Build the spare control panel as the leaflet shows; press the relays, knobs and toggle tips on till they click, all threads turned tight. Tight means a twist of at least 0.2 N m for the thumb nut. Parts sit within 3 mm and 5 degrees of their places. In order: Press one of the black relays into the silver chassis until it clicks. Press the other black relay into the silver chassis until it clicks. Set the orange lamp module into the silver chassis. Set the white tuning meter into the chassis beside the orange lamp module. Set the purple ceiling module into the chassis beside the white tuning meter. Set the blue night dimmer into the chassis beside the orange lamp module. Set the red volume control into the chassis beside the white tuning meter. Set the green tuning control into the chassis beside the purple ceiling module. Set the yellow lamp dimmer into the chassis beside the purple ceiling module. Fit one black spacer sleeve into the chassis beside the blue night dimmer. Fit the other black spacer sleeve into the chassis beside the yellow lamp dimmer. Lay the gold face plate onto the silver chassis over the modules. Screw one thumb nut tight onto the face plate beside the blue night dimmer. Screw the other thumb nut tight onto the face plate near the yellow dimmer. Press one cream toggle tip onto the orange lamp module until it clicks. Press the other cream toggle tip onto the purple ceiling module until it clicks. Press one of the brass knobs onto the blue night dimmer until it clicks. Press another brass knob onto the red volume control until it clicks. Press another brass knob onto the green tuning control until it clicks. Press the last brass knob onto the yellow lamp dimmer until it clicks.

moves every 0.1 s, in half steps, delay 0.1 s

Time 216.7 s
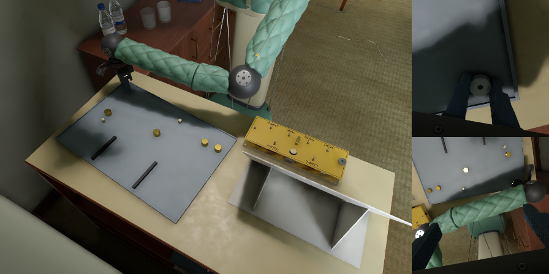C555 R446579412500600500415500553110e385538522 L417709456500600500452500588025e537659417

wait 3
L504486503
L504472503
L502452500
L502436500
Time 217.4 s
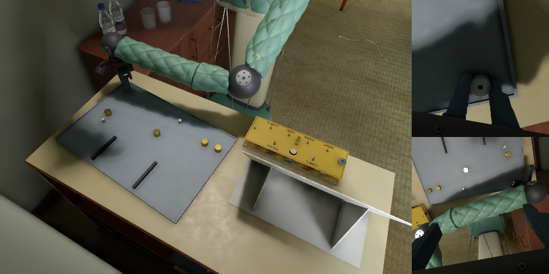C555 R446579412500600500415500553110e385538522 L417707457500600500452500588025e537658417

L506436499
L512444498
L522452491500498500500e507482483
L532458487500496500500e517486478
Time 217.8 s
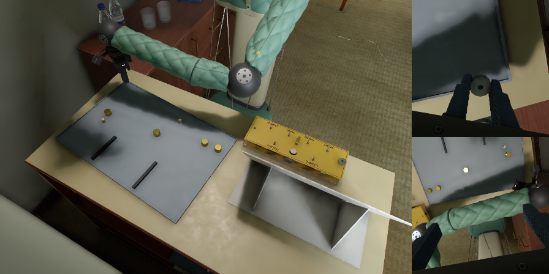C555 R446579412500600500415500553110e385538522 L419694456500600500452500588025e537653413

L547468481500492500500e532496477
L558478474500486500500
L569484470500478500500e557500468
L578490465500470498500e565482455
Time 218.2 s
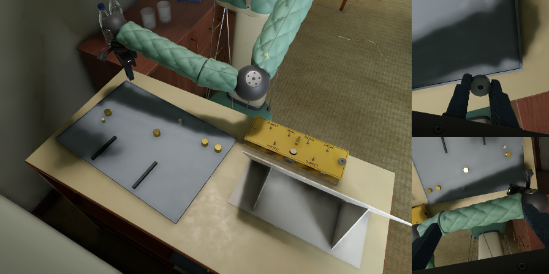C555 R446579412500600500415500553110e385538521 L427688452500600500447500585025e544653409

L578492465500466498500e569486460
L574496467502462500500e569506474
L572498468502460500500e568506476
L569498470500460500500e564482467
